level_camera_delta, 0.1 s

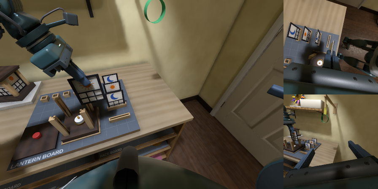R 322 131 199, -57 7 82, 77 -33 56, 110. L -173 204 272, 39 91 11, 33 -2 -94, 3. Base. Camera 477, 0 69 72, 100 0 0

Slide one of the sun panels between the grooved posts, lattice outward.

R500500500 L453491476501500501497 B500500500
